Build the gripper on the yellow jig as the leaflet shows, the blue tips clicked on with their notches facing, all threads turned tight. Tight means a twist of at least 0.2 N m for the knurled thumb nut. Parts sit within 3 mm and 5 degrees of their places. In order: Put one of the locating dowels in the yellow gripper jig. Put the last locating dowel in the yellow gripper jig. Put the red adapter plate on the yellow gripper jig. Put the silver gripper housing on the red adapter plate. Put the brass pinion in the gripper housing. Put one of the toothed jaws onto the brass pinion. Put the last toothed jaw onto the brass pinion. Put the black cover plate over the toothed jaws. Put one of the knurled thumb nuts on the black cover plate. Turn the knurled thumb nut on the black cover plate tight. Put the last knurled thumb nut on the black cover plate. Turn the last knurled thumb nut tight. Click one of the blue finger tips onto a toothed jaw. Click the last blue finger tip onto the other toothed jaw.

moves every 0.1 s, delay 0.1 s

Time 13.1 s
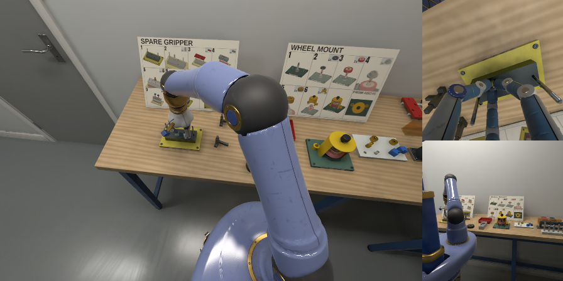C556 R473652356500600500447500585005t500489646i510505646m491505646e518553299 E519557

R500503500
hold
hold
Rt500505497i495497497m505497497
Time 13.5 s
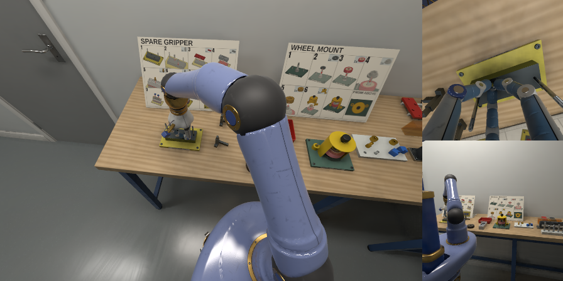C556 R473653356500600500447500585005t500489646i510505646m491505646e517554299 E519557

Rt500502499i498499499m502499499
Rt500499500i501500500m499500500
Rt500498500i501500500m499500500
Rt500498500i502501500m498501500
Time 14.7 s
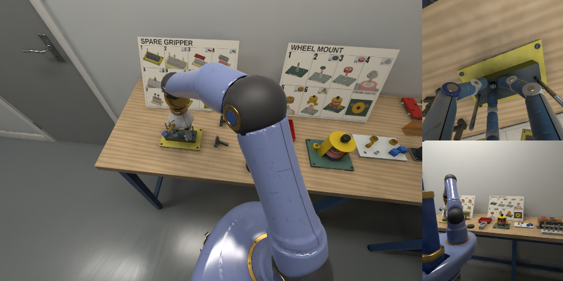C556 R473653356500600500447500585021t500481646i516509646m484509647e518553299 E519557

R500473499
R500470499
R501469500
R504470501500500500500
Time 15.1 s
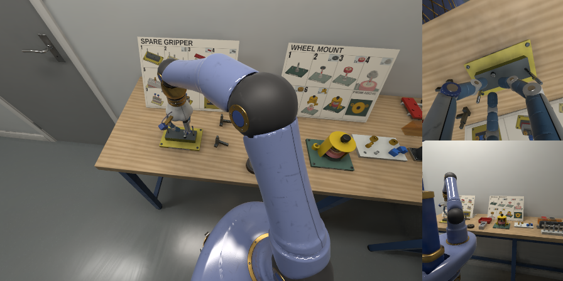C556 R473643356500600500447500585022t500481646i517509646m483509647e519550296 E519557

R518474503
R534479505500500500500
R547483507
R554487507
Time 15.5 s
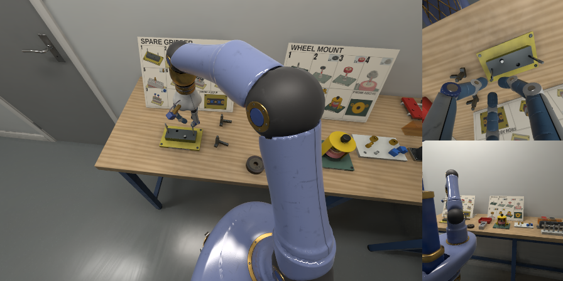C556 R483630358499600501447499585022t500481646i517509646m483509647e525545292 E519557

R558490507
R559491506
R558493505
R558494504
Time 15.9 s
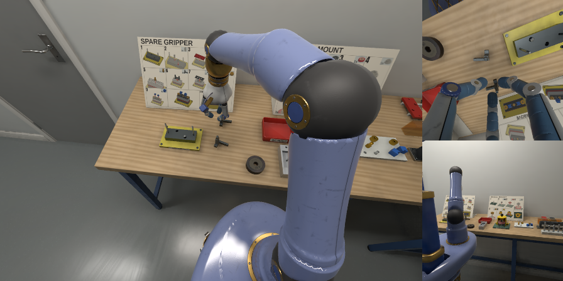C556 R508626361499600501447499585022t500481646i517509646m483509647e535540288 E519557

R559495503
R559496502
R559496501500501500500
R558497500
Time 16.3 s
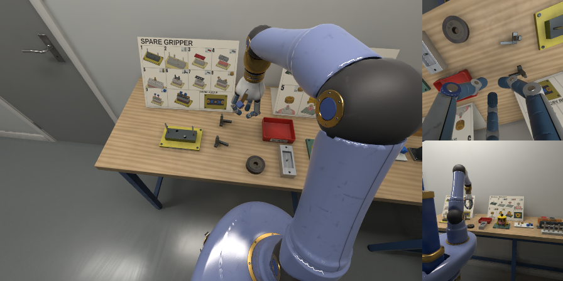C556 R531624362499600501447499585022t500481646i517509646m483509647e544538285 E519557

R560498499
R558499499
R558499498
R559500496e512503503
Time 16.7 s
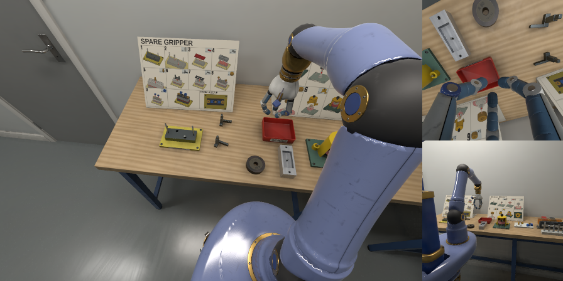C556 R560624362499600501447499585022t500481646i517509646m483509647e551538284 E519557

R559501495e513504504
R559502494
R558502493
R558503492500501499500
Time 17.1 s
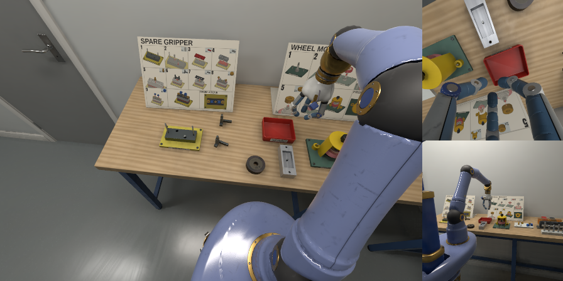C556 R585624360499600501447499585022t500481646i517509646m483509647e558539286 E519557

R558504491
R558505491
R558506490
R557507489
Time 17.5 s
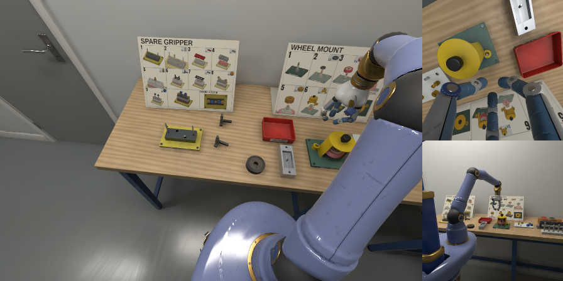C556 R611626356499600501448499585022t500481646i517509646m483509647e567543289 E519557

R557508487
R556510487
R555512486
R554515485
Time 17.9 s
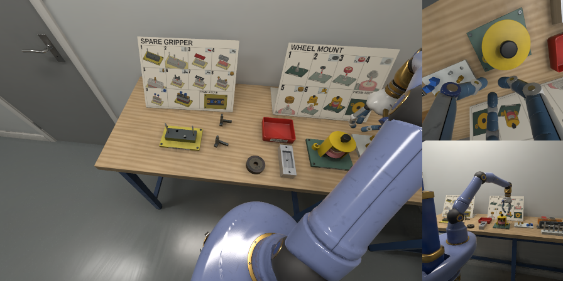C556 R633629352499600501448499585022t500481646i517509646m483509647e580550292 E519557

R554519484
R551522485
R545528486500501499500
R536532489
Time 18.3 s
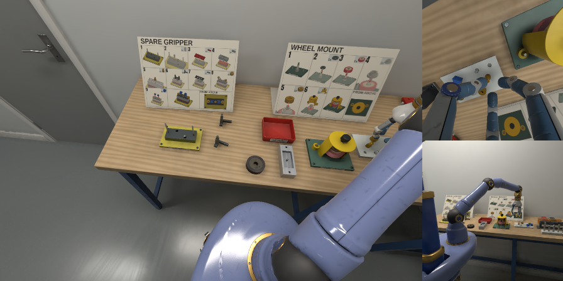C556 R658639344499600501448499586022t500481646i517509646m483509647e595562293 E519557

R522530493
R510523497
R503512499
hold
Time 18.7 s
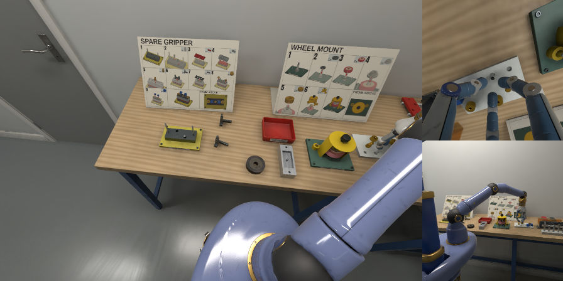C556 R667650341499600500449499586022t500481646i517509646m483509647e603571294 E519557

R499500501
hold
hold
hold
R500506500
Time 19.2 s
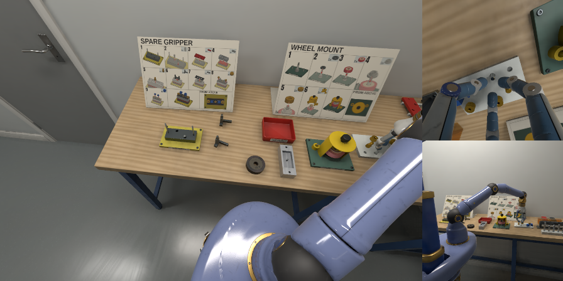C556 R667650342500600501449499586022t500481646i517509646m483509647e603571294 E519557

R500513499
R500516499
R500514500
R500512500
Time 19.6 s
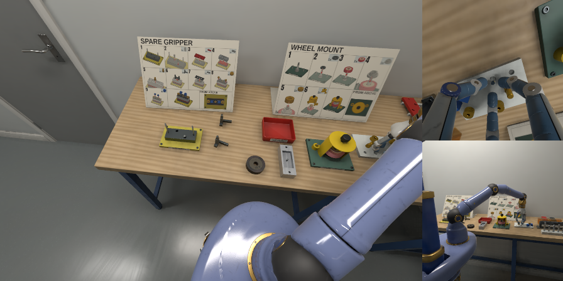C556 R667655341500600501449499586022t500481646i517509646m483509647e603573295 E519557

R500510500
R500505500
hold
hold
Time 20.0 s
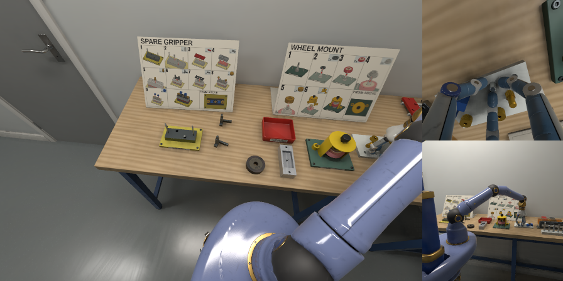C556 R667659341500600501449499586022t500481646i517509646m483509647e604574295 E519557

Rt500504500i496498500m505498500
hold
Rt500504500i496498500m505497500
Rt500504500i496498500m505497500
Rt500504500i496498500m505497500
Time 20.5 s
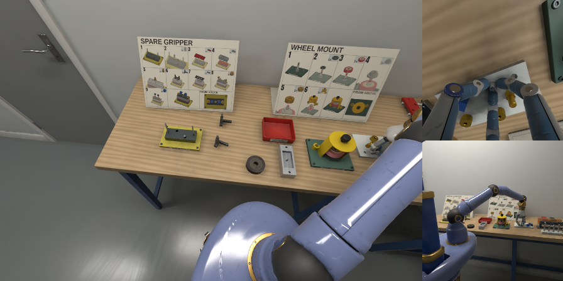C556 R667659341500600501449499586014t500485646i513508646m488507647e604574295 E519557

Rt500504500i496498500m505497500
Rt500504500i496497500m501499499
Rt500502499i496498498m505497497
Rt500505497i492495495m509495494
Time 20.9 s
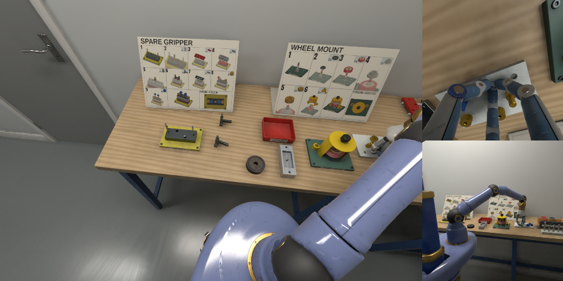C556 R667659342500600501449499586007t500489647i511506647m491506648e604574295 E519557

Ri493496495
Rt500504498i495497497m506497497
hold
hold
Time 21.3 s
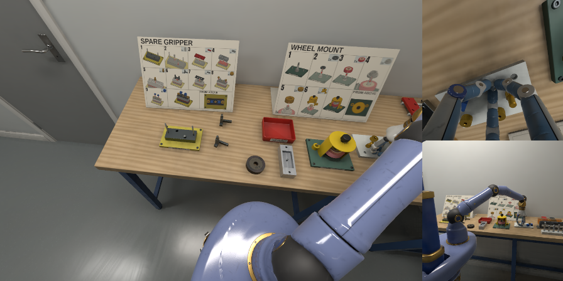C556 R667659341500600501449499586006t500489646i510506646m491505646e604574295 E519557

R500490500
R499479500500499500500
R493469504500498500500
R485464510500498500500
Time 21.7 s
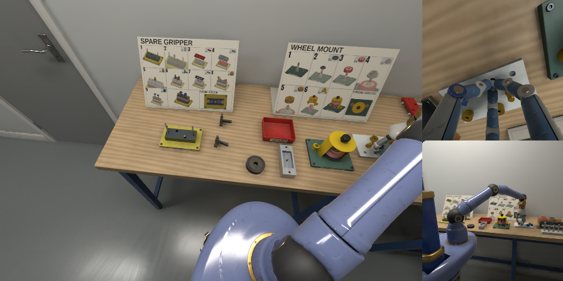C556 R667655341500600501448499586006t500489646i510506646m491505647e603572294 E519557

R472465517500496500500
R461470523500494500500
R454477526500492500500t500504498i494497497m507496497
R451483526500492500500i493497496m507496496
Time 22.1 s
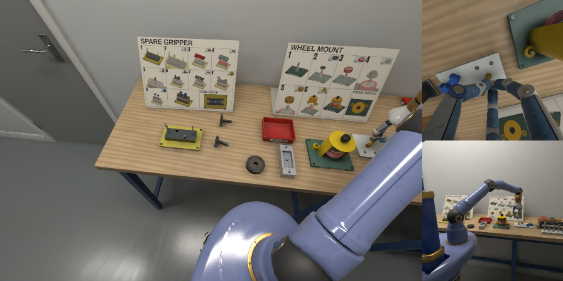C556 R658642347500600501444499583006t500489646i510506646m491505647e595563295 E519557

R449487526500492501500t500505497i493496496
R449490525499492501500m508496496e473487507
R448493523499491501500t500506497e473488507
R447494522500491500500
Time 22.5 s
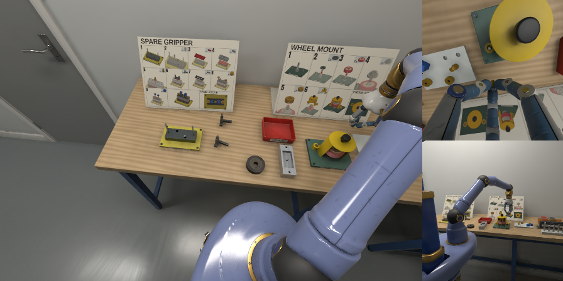C556 R633635360500600501434499575006t500489646i510506646m491505647e583556297 E519557

R447495520500492500500i492496496
R446497519500492501500m508495495
R444498519500491501500
R444498517500491501500
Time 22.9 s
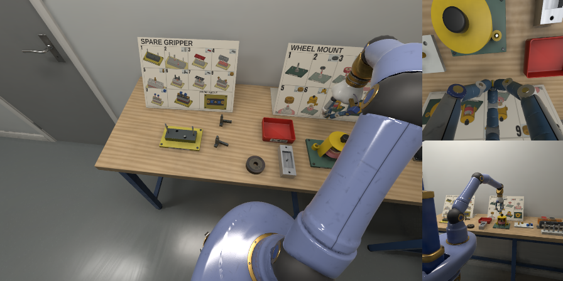C556 R610633368500600501425500566005t500489646i510506646m492505647e572551298 E519557

R445499514500491500500
R444500513500491500500
R443501512500491501500
R442502510500491501500
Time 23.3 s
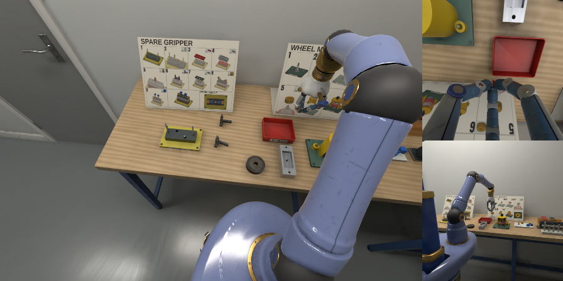C556 R586632375501600501416500555005t500489646i510506646m492505647e563549299 E519557

R443502508500491500500
R443502506500491500500
R443503504500492501500
R442504502500492501500
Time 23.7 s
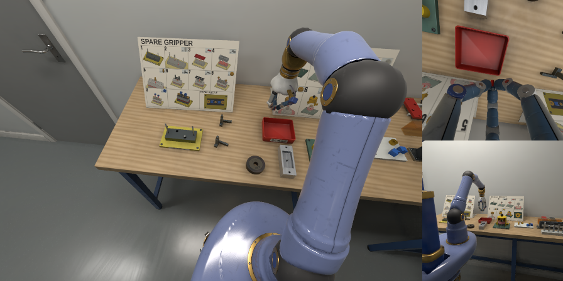C556 R560633378500600501410500543005t500489646i510506646m492505647e554548300 E519557

R443504501500491500500
R443505499500491500500
R443505497500491501500
R443505496500491501500
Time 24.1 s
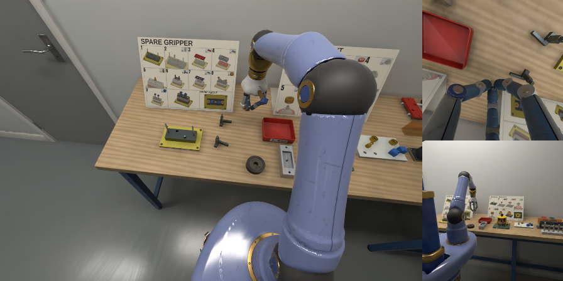C556 R535635379500600501405500531005t500489646i510506646m492505647e545549301 E519557

R443505495500492501500
R443506493500492500500
R443507491500491500500
R443507489500491501500e474508501
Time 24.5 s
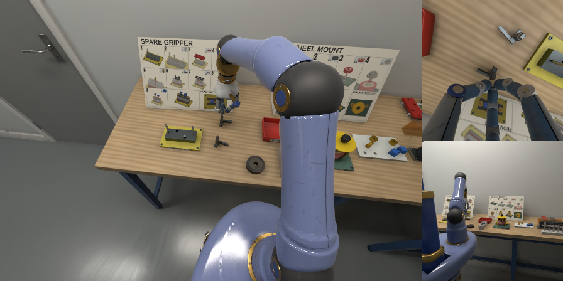C556 R510638376500600500402500518005t500489646i510506646m492505647e536551303 E519557

R444508488500492501500e474508501
R445508487500492500500
R445509485500492500500
R447510485500492501500
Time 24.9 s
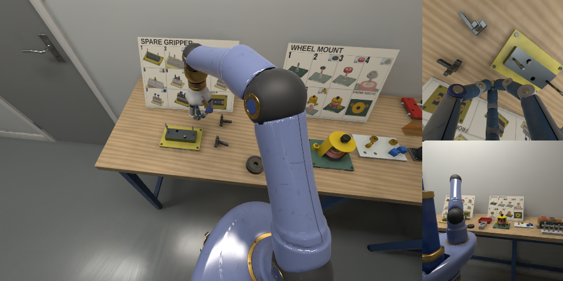C556 R486641371500600500400500505005t500489646i510506646m492505647e525555304 E519557

R455510486501493501500
R465511489501495501500i493495496m508496496
R479512493
R493514497500499500500
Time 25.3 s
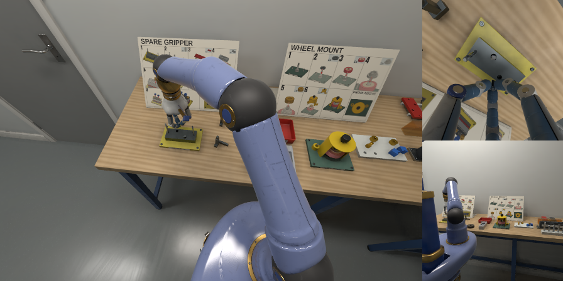C556 R466646365499600500400499495005t500489646i510506646m492505647e515560304 E519557

R499508499
R500503500
hold
hold
